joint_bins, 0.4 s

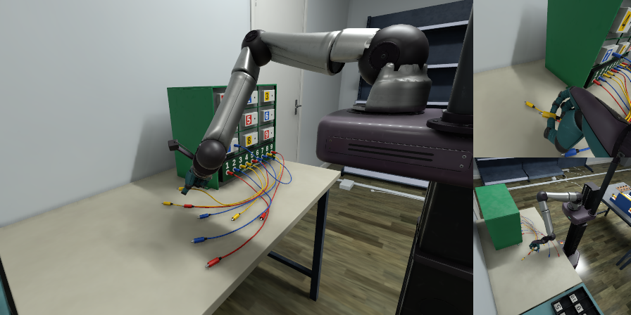R joints 6 80 41 102 43 -71 4, 566 164 85, 44 27 -86, 59 -81 4, 2, tips 18 34 106, 20 57 108, 7 45 63, -10 43 56, -22 42 51. Torso joints 865. Base. Camera -9 576 418, 61 -73 -31, -77 -63 -3

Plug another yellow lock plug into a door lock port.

149 96 141 195 143 99 154 0 128 130 127 128 127 128 128 128 128 128 128 128 128 128 128 128 128 128 128
